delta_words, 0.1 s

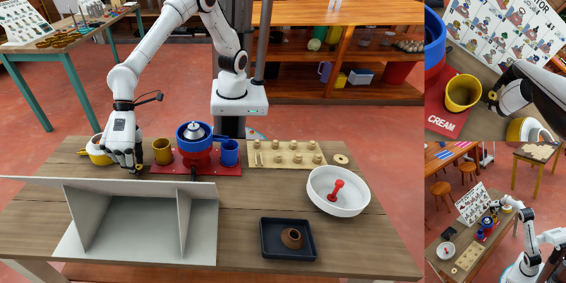R -274 563 541, 1 100 0, -6 0 -100, 13, tips 22 42 176, 22 89 178, 10 62 93, -14 58 82, -30 58 75. Camera 1328, -1 65 76, 100 2 0

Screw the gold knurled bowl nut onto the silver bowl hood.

R right 4 up 27 away 1 close 12t501508498i501493498m500501497r500501499l500501498
